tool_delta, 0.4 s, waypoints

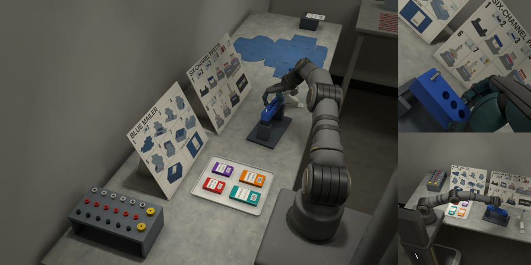R 310 859 1237, 5 100 -3, -87 5 50, 29, tips 14 18 105, 18 59 106, 3 60 106. Base. Camera 991, 1 63 78, 100 -2 0

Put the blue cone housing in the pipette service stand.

R498504497511506504485t500515496i500490498m500495498
